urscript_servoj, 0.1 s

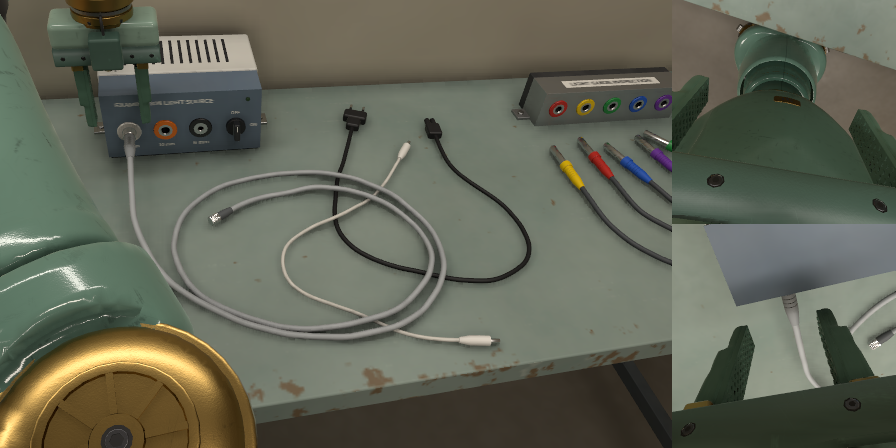R joints 119 -20 129 56 27 94 131, 629 -258 97, -8 -1 -100, -7 -100 1, 50. L joints 149 21 -94 123 164 -94 124, 283 37 271, 0 0 -100, 0 -100 0, 110. Torso joints 264. Camera -55 -260 572, 66 -29 -70, -30 -95 10
servoj([2.0688, -0.3502, 2.2450, 0.9804, 0.4691, 1.6339, 2.2816]) # right
rq_move(139) # right
servoj([2.6023, 0.3580, -1.6458, 2.1397, 2.8631, -1.6396, 2.1578]) # left
rq_move(0) # left
set_torso([0.264])

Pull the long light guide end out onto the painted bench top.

servoj([2.0470, -0.3482, 2.2422, 0.9879, 0.4939, 1.6046, 2.2822]) # right
